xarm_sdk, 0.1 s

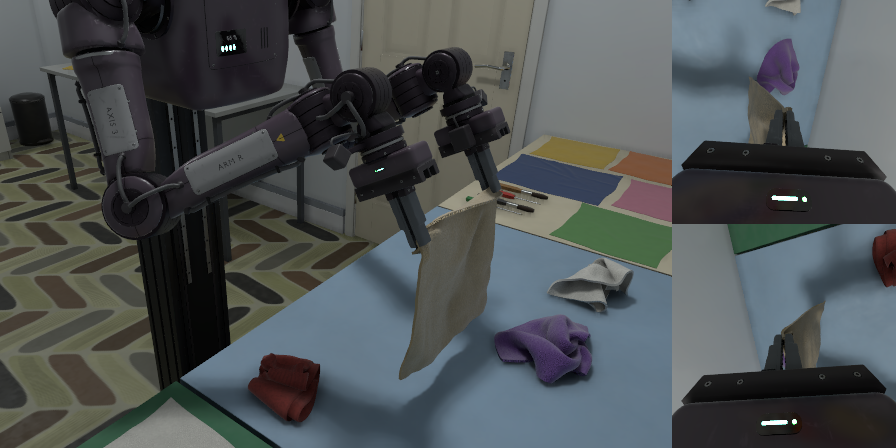R 545 -84 1076, 50 0 -86, -86 0 -50, 4. L 546 162 1074, 50 -1 -87, 87 -1 50, 4. Base. Camera 853 -688 1425, -53 72 -45, 80 60 2
right.set_servo_cartesian([544.6, -84.4, 1075.7, -149.8, 0.0, -90.3])
right.set_gripper_position(27)
left.set_servo_cartesian([545.9, 161.7, 1073.6, 150.1, 0.0, 89.4])
left.set_gripper_position(30)
base.move(0.0, 0.0, 0.0)

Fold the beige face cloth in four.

right.set_servo_cartesian([544.5, -84.4, 1075.7, -149.8, 0.1, -90.4])
right.set_gripper_position(0)
left.set_servo_cartesian([545.9, 161.8, 1073.8, 149.9, 0.1, 89.5])
left.set_gripper_position(0)
